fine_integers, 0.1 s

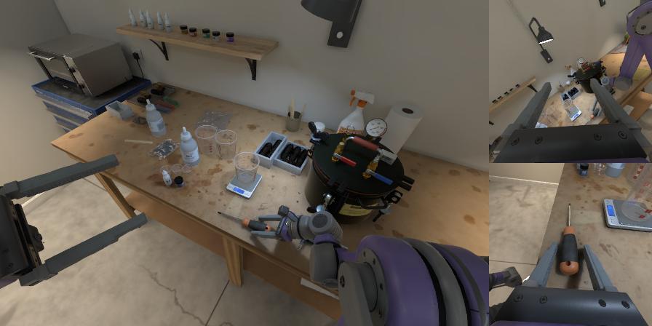R 358 -177 19, 55 57 -61, 72 -69 0, 52. L 241 78 471, 36 -93 -10, -87 -29 -40, 80. Camera 34 -24 695, 66 -21 -72, -30 -95 0
35776,-17707,1920,-23451,-9965,-11454,5168,24077,7825,47113,13879,-14529,16810,8000

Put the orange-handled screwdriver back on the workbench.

35709,-17743,1975,-23435,-9971,-11485,5339,24066,7836,47112,13878,-14528,16812,8000
